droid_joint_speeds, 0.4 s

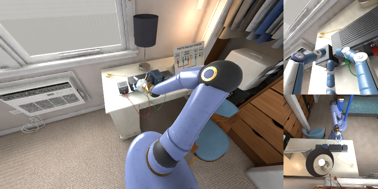R joints 72 28 64 137 -22 -32 148, 579 -15 153, 90 24 -37, -25 -40 -88, 26, tips 0 -21 146, 18 10 147, -18 11 146. Torso joints 408. Base. Camera 14 126 655, 63 -22 -75, -33 -95 0

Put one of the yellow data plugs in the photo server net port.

[0.16, 0.36, 0.06, -0.23, -0.84, 0.13, -0.20, 0.82, 0.000, 0.000, 0.000, 0.000, 0.000, 0.000, 0.000, 0.000, 0.000, 0.000, 0.000, 0.000, 0.000]
